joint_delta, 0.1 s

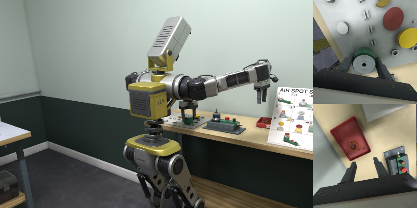R joints 105 44 -104 68 101 -90 -64, 544 -328 153, 0 0 -100, -100 8 0, 50. L joints 92 26 -105 116 86 -76 152, 348 58 31, 0 0 -100, 89 -46 0, 64. Torso joints 405. Base. Camera -975 -908 536, 71 67 -23, 67 -74 -6

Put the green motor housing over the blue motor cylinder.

L500500500500500500500485 B500500500
